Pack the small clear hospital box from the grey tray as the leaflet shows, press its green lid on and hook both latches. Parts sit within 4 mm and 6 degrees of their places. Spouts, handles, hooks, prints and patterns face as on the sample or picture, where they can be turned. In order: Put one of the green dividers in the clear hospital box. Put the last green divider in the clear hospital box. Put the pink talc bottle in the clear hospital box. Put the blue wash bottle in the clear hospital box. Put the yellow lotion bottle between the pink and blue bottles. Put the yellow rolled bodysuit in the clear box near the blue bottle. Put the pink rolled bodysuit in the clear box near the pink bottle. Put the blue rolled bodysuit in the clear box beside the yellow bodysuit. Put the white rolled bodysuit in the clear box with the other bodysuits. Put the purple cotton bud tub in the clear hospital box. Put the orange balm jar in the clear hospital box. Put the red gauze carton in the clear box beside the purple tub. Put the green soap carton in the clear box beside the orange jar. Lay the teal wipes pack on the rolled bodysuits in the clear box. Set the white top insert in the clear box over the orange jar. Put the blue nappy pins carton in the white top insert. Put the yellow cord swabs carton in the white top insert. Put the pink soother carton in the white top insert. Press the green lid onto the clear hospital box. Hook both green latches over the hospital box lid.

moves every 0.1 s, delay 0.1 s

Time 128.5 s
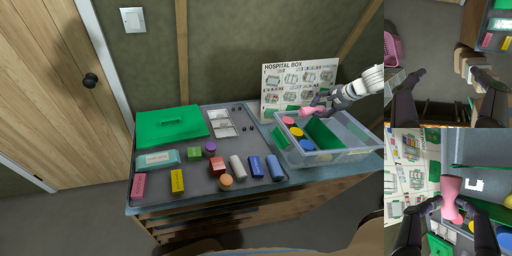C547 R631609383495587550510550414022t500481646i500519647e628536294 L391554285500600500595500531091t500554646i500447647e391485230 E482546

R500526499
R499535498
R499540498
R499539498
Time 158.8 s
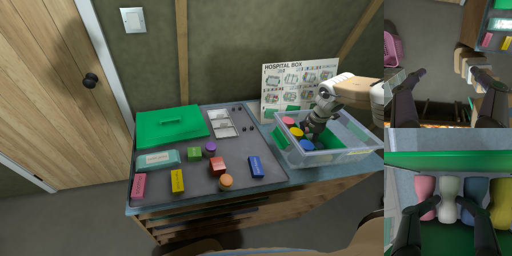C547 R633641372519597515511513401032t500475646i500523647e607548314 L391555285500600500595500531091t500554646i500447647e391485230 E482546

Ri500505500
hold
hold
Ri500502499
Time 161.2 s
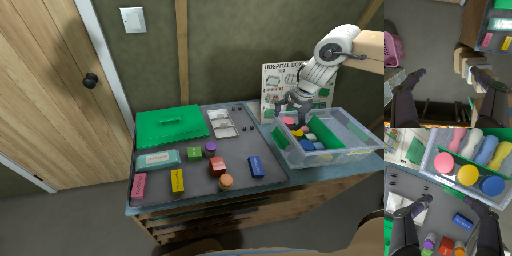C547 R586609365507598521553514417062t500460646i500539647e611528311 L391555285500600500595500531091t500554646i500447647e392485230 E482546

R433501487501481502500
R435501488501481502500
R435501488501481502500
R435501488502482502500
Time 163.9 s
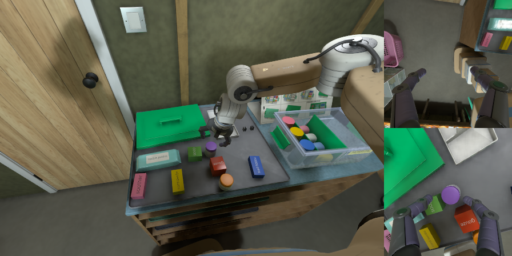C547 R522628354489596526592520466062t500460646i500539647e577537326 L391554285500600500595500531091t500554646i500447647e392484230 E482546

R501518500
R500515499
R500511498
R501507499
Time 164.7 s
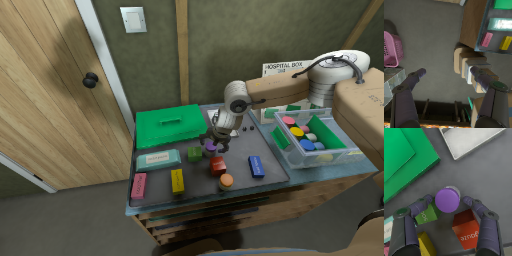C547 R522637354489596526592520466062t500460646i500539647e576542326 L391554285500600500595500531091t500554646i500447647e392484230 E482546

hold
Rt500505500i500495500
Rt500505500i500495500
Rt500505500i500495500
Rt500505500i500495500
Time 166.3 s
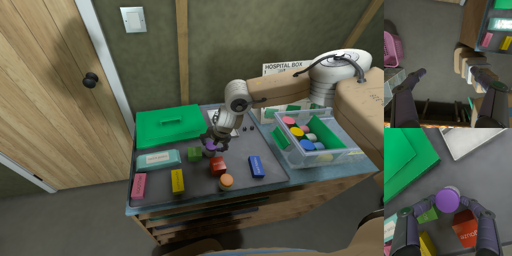C547 R522635354488596526592521466045t500469646i500531646e576542326 L391554285500600500595500531091t500554646i500447647e392484230 E482546

R502464499
R508456500500501500500
R516454502500503500500
R528461505500505500500e522476492
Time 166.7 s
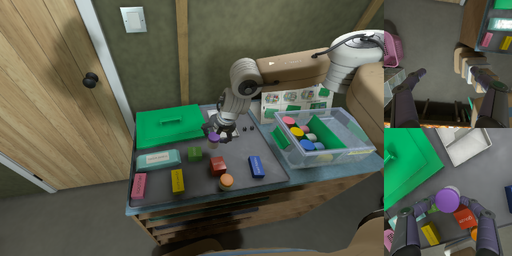C547 R524619354488596527591521465045t500469646i500531646e580533325 L391554285500600500595500531091t500554646i500447647e392484230 E482546

R540470507499507500500
R551480510499509500500
R560487512499510500500
R563491512499511499500
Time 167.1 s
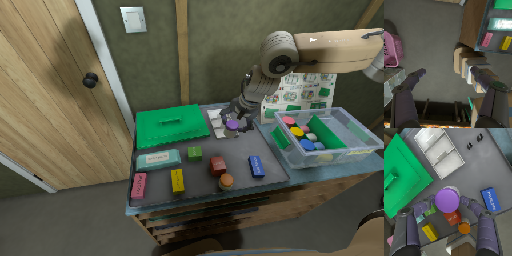C547 R546608359491596527586521453045t500469646i500531646e599526318 L391554285500600500595500531091t500554646i500447647e392484230 E482546

R564491512499512499500
R563491512500512500500
R562492511500511500500e526500481
R562491512500511499500
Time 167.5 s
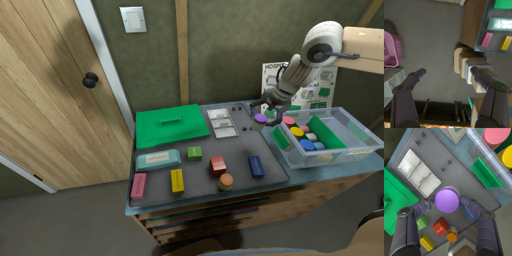C547 R571605364496596527577521440045t500469646i500531646e610527311 L391554285500600500595500531091t500554646i500447647e392484230 E482546

R560491511500511499500
R557492511500511499500
R549492509501509499500
R538493507501507499500
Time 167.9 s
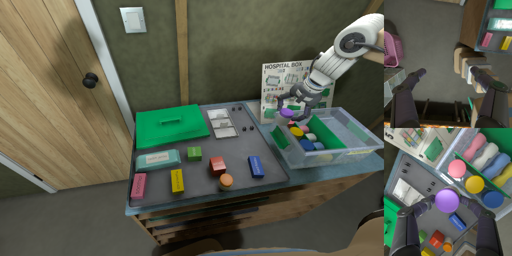C547 R596602370500596527566520428045t500469646i500531646e619528304 L391554285500600500595500531091t500554646i500447647e392485230 E482546

R530494505501506499500
R520495503501504499500
R512496501500502499500
R507497500
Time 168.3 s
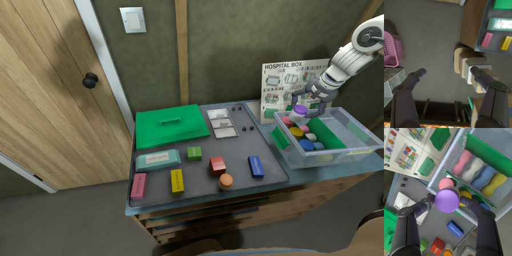C547 R609601372502596527561521423045t500469646i500531646e621529302 L391554285500600500595500531091t500554646i500447647e391485230 E482546

R503498500501501499500
hold
hold
R499498498500500500500
hold
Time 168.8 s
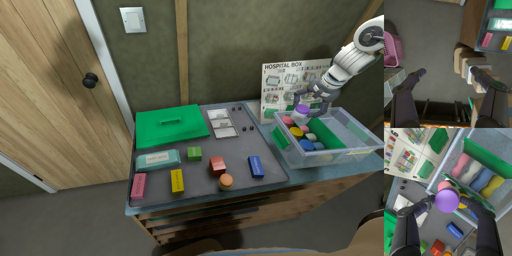C547 R610601373503596528560520423045t500469646i500531646e621529302 L391554285500600500595500531091t500554646i500447647e392485230 E482546

B500499500
R499498499 B499492500
B497479499
B495466499
B494460499
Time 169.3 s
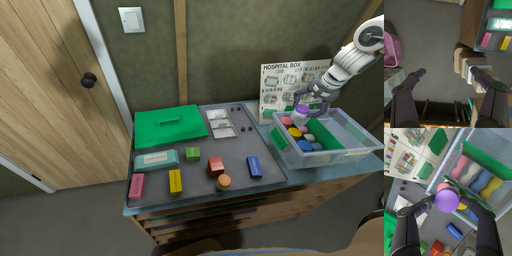C547 R611600373504596528560520423045t500469646i500531646e625529303 L392555285501600500595499531091t500554646i500447647e396484231 E482546

B494461499
B495468499
B497481500
hold
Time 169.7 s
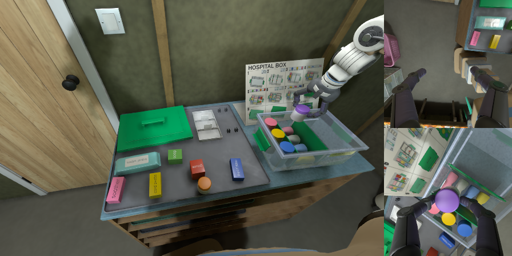C547 R609601373503596528560521423045t500469646i500531646e619528302 L391554285499600500595501531091t500554646i500447647e390485230 E482546

hold
hold
hold
hold
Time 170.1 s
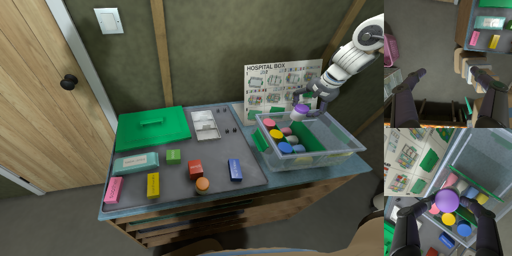C547 R610600373503596528560520423045t500469646i500531646e621529302 L391555285500600500595500531091t500554646i500447647e392485230 E482546

hold
hold
hold
hold
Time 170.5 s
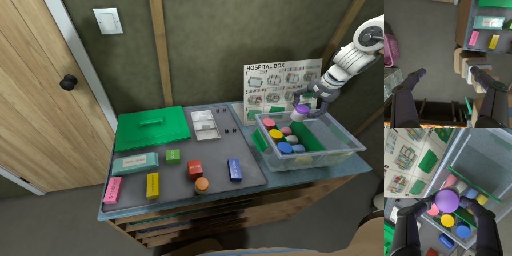C547 R610601373503596528560520423045t500469646i500531646e620529302 L391554285500600500595500531091t500554646i500447647e391484230 E482546

hold
R504499499500503500500
R509500500500507500500
R516500502501512500500
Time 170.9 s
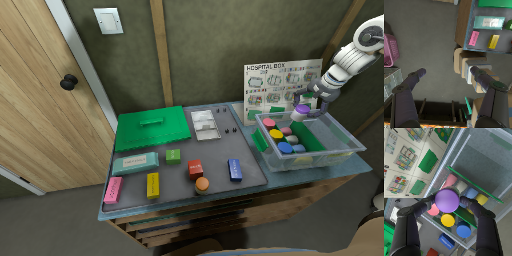C547 R611601373503596528559520422045t500469646i500531646e620529302 L391554285500600500595500531091t500554646i500447647e392484230 E482546

R523501504502517500500
R530502504502521500500
R531503504503523500500
R527502505503520500500
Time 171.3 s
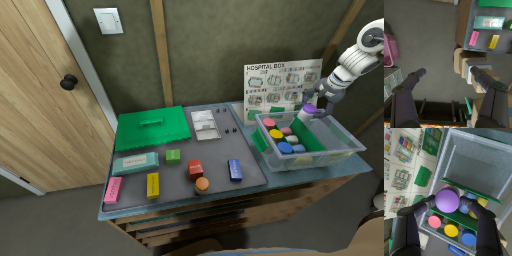C547 R623602375511596527534522409045t500469646i500531646e619530304 L391554285500600500595500531091t500554646i500447647e392485230 E482546

R521501503502515499500
R514500501502511499500
R509499500502507499500
R505498500501504499500
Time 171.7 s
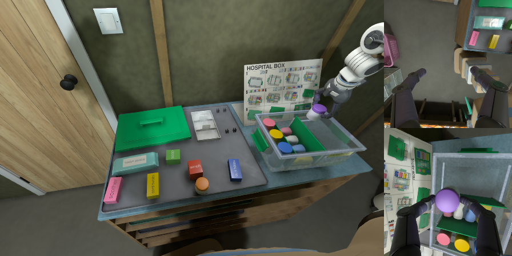C547 R631604377517595528514525404045t500469646i500531646e618531305 L391554285500600500595500531091t500554646i500447647e391485230 E482546

hold
R499498499
hold
hold
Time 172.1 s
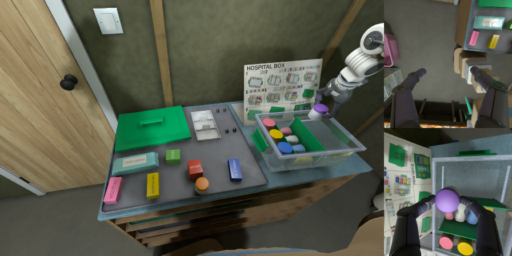C547 R633604378518594527512526404045t500469646i500531646e618531306 L391554285500600500595500531091t500554646i500447647e391484230 E482546

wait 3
R498497498
hold
R498498498
hold
hold
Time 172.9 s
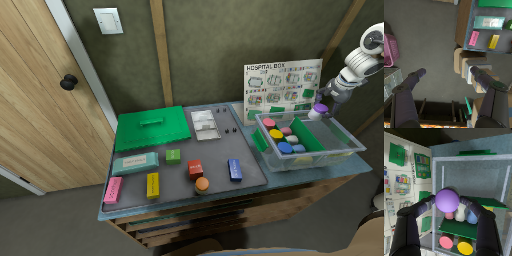C547 R632604378518594528512526404045t500469646i500531646e618531305 L391554285500600500595500531091t500554646i500447647e391485230 E482546

hold
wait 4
R501502497500500501500
R502507497499500502500
R501517498
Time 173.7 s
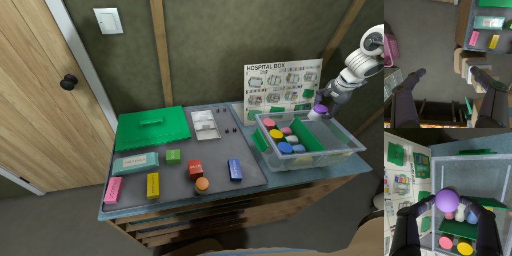C547 R633606377517595527512525404045t500469646i500531646e618531306 L391554285500600500595500531091t500554646i500447647e391485230 E482546

R499526498
R498534498
R499539498
R499538498
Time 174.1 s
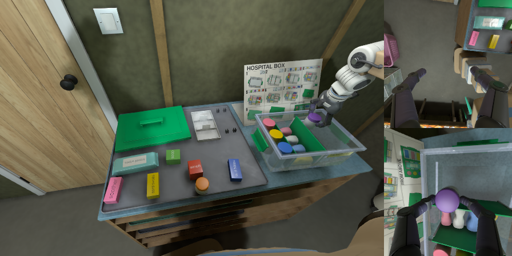C547 R632618377516595526512524404045t500469646i500531646e617536307 L391554285500600500595500531091t500554646i500447647e391484230 E482546

R499533498
R499525498
R500519499
R499512499
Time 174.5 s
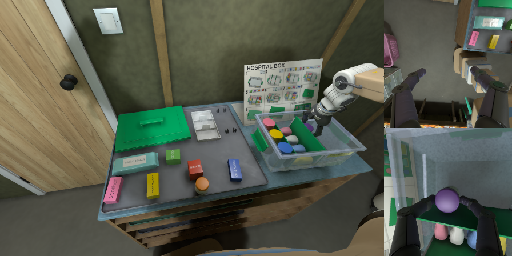C547 R632634377516595526512525404045t500469646i500531646e615544309 L391554285500600500595500531091t500554646i500447647e391484230 E482546

R499508498
R499504498
R499501499
R499499499
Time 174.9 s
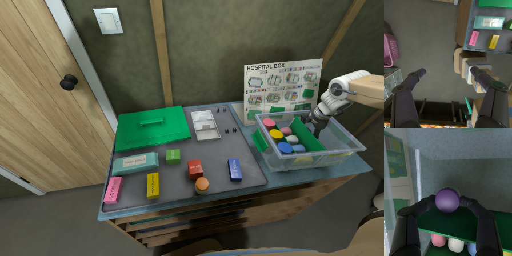C547 R632637377516595526512525404045t500469646i500531646e614546309 L391554285500600500595500531091t500554646i500447647e391484230 E482546

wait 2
Rt500507499i500490498
Rt500502500i500497500
Rt500499500i500501500
Rt500497500i500503500
Rt500497500i500503500
hold
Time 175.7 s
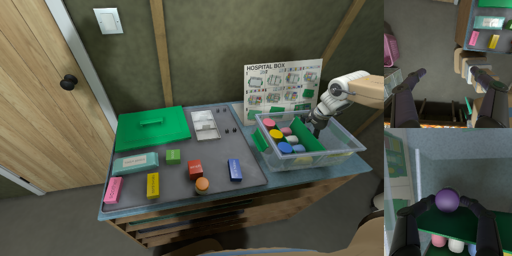C547 R632637377516595527512525404048t500467646i500533647e614546309 L391554285500600500595500531091t500554646i500447647e392484230 E482546

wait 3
Rt500499500
hold
hold
R499492498
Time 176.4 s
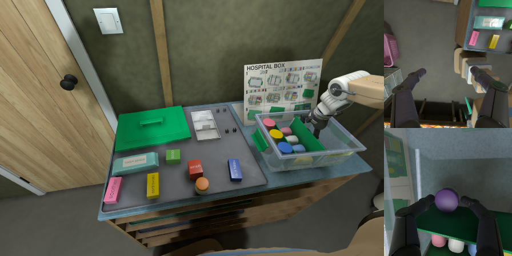C547 R632637377516595527512525404053t500465646i500534647e614546309 L391554285500600500595500531091t500554646i500447647e392484230 E482546

R499485498
R499474498
R500464498
R499457498
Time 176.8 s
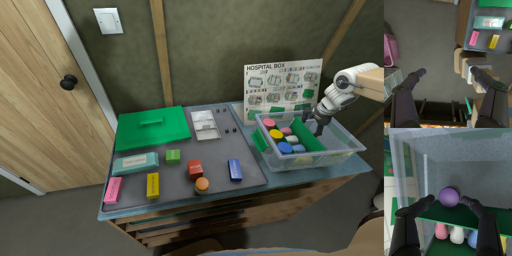C547 R632627377516595527512525404053t500465646i500534647e617541307 L391554285500600500595500531091t500554646i500447647e391484230 E482546

R496456496499499500500t500495500i500505500
R489461493497497499500
R479470488495494499500t500496500e496481502
R466480483492489500500e495485503
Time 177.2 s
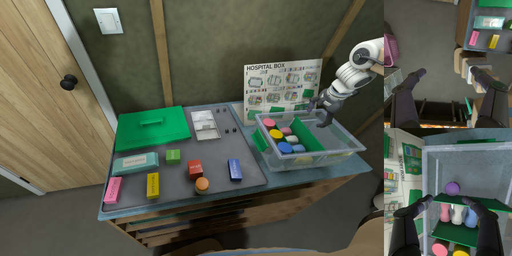C547 R629612375516595525515523404061t500461646i500538647e618535306 L391554285500600500595500531091t500554646i500447647e391485230 E482546

R456488477489485501500e492488506
R448496474487482502500e488488509
R444500472487480502500e485487511
R441501470486479503500e482486512
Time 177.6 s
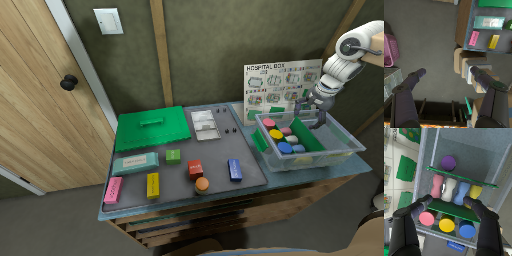C547 R606609364510599511541506409062t500460646i500539647e615528307 L391555285500600500595500531091t500554646i500447647e391485230 E482546

R441501469486480505500e480487513
R442502470487480506500
R441503470488479506500e477494515
R442503470488480507500e474493515
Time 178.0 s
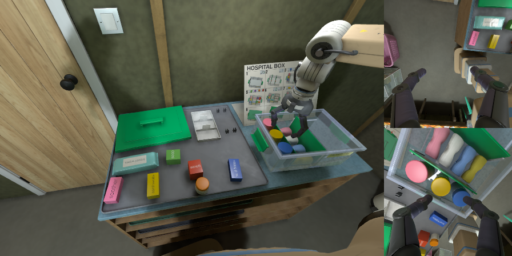C547 R582610351503600495567494426062t500460646i500539647e607523312 L391554285500600500595500531091t500554646i500447647e392484230 E482546

R441502470488480508500e473496515
R441502470489479510500e472500515
R441502470489479511500
R441503470490480511500
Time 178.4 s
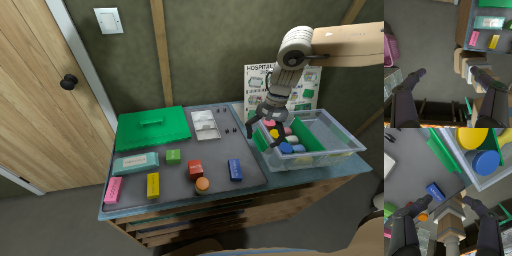C547 R557611338495598478587494451062t500460646i500539647e596522318 L391554285500600500595500531091t500554646i500447647e392484230 E482546

R441503469490481512500
R442503470490481513500
R442503470491481513500
R444504471492483513500
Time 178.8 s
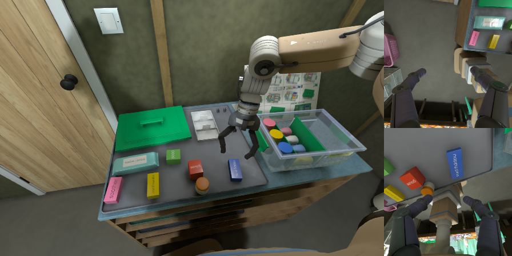C547 R535612327489593465597502475062t500460646i500539647e587524322 L391554285500600500595500531091t500554646i500447647e392484230 E482546

R448507473492484513500
R458514478494487512500
R468521483496491510500
R481524490498495506500
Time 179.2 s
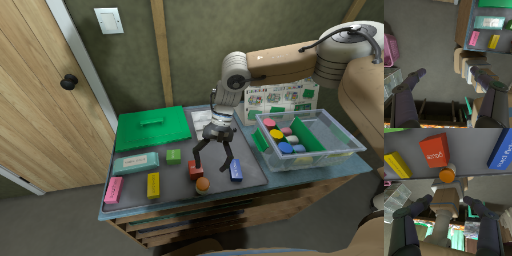C547 R513618316483586452598518497062t500460646i500539647e571533326 L391555285500600500595500531091t500554646i500447647e392484230 E482546

R492525495499497503500
R498519497
R500513498
R501507499500501501500
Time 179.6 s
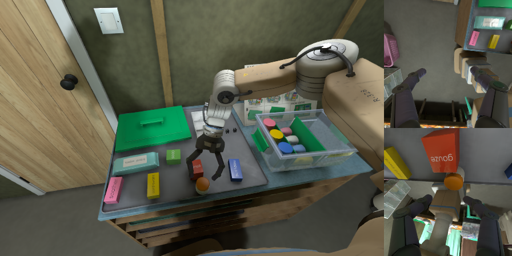C547 R511626315482585450598520500062t500460646i500539647e568538326 L391554285500600500595500531091t500554646i500447647e392484230 E482546

R501503499
hold
hold
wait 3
R502499500
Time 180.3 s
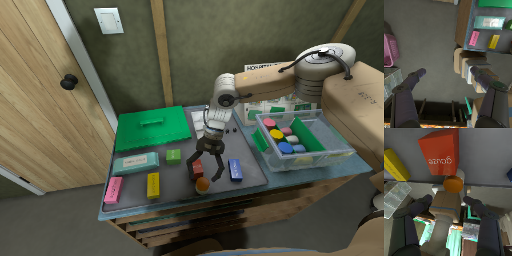C547 R511628315481585450598521499062t500460646i500539647e568540326 L391555285500600500595500531091t500554646i500447647e392484230 E482546

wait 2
R501499499
hold
R501500499
R501503499
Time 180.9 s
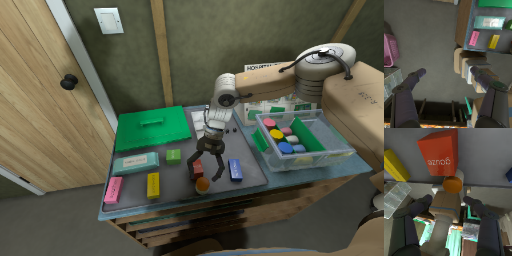C547 R511628315481585450598521499062t500460646i500539647e568540326 L391554285500600500595500531091t500554646i500447647e392484230 E482546

R501506499500499500500
R501511499
R502515499
R502516499
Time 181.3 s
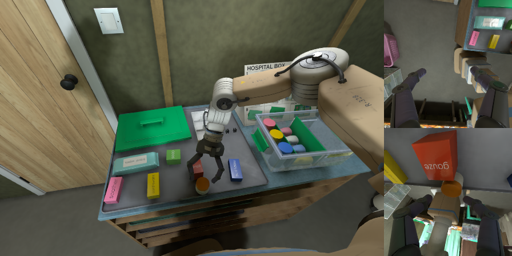C547 R511633315482585450598521500062t500460646i500539647e566543326 L391555285500600500595500531091t500554646i500447647e392484230 E482546

R501515499
R500512499501500499500
R501508499
R501504499
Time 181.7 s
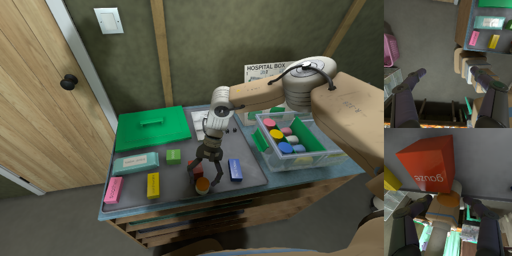C547 R511639315482585450598520500062t500460646i500539647e564546326 L391554285500600500595500531091t500554646i500447647e392484230 E482546

R501502499
hold
hold
Rt500505500i500495500
hold
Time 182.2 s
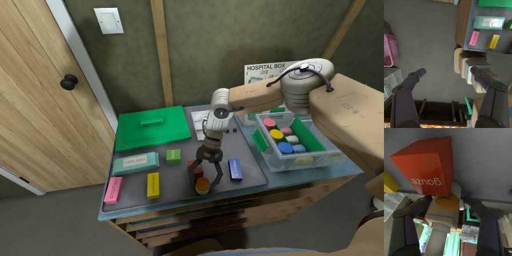C547 R511640315482585451598520500061t500461646i500539647e564547326 L391554285500600500595500531091t500554646i500447647e392484230 E482546

Rt500505500i500495500
Rt500505500i500495500
Rt500505500i500495500
Rt500505500i500495500
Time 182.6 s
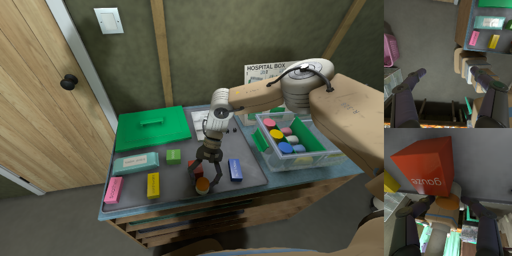C547 R511640315482585451598520500050t500466646i500533647e564547326 L391555285500600500595500531091t500554646i500447647e392484230 E482546

Rt500505500i500495500
Rt500503499i500496499
Rt500506499i500491498
Rt500509497i500486496
Rt500509498
Rt500510498i500486497
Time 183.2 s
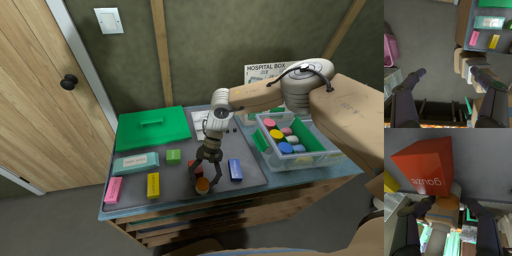C547 R511640315482585451598520500044t500470646i500531646e564547326 L391555285500600500595500531091t500554646i500447647e392484230 E482546

Rt500509498i500486497
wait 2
R501493499
R501487499
R502478499500501499500
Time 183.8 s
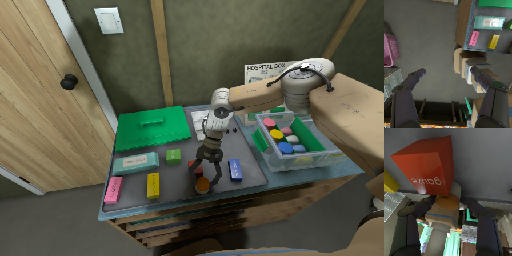C547 R511638315482585451598520500044t500470646i500531646e565545326 L391555285500600500595500531091t500554646i500447647e392484230 E482546

R505470501499504497500
R513466504499510492500
R521467507499517487500
R529470511499524481500
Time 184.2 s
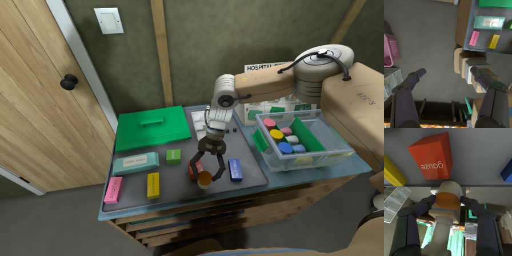C547 R514628316484586452599514492044t500470646i500531646e569539326 L391555285500600500595500531091t500554646i500447647e392484230 E482546

R536476514499529477500
R538480515500532475500e509481498
R538483515502533475500e505476496
R538483516503535475500e505475495
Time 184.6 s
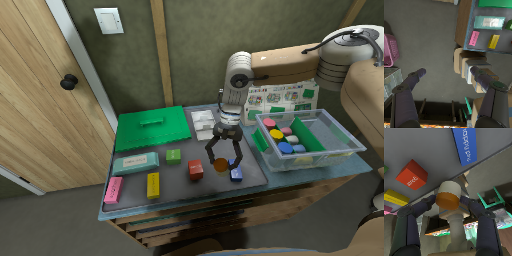C547 R528617323492590456586484452044t500470646i500531646e576531325 L391555285500600500595500531091t500554646i500447647e392484230 E482546

R539483516504535477500e504479495
R538484515506534478500e505482495
R538485515507534478500e502482495
R537485515507534479500e501484495
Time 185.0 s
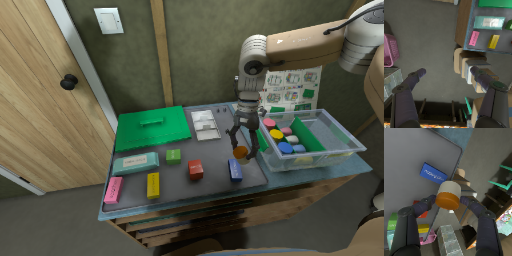C547 R547610331505593465534465413044t500470646i500531646e581519322 L391554285500600500595500531091t500554646i500447647e392484230 E482546

R536484515508533480500e500485495
R532486512508530483500e499488496
R527488510508525486500e500492497
R520491508507519490500e499494498
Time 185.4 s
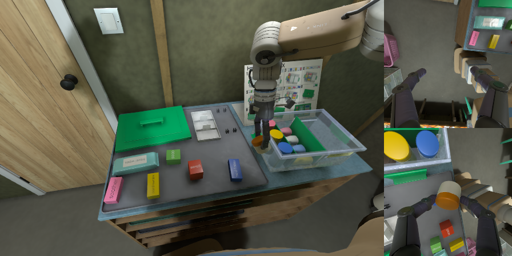C547 R561605337514594470485472405044t500470646i500531646e582514320 L391555285500600500595500531091t500554646i500447647e392485230 E482546

R516493505505514492500e496493498
R511494503503509494500e495495499
R506496502502506496500e496498500
R503497500501503498500
